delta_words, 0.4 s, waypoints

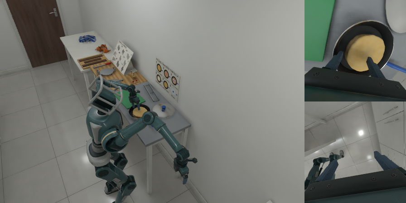R 187 1256 780, 0 100 0, 39 0 -92, 110. L -144 1384 1576, 19 96 -21, 66 -28 -69, 72. Base. Camera 1439, 0 64 77, 100 -1 0

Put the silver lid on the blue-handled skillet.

R right 0 L right 27 up 35 away 2 ccw 7 tipleft 2 B500500500
